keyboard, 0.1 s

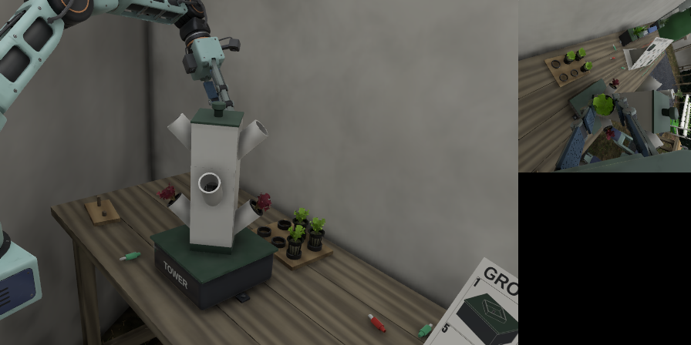R -55 318 1045, 40 75 -53, 31 -65 -70, 39. Base. Camera 653, 3 40 92, 100 -7 0

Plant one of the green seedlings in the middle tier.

> f6 s6 x1
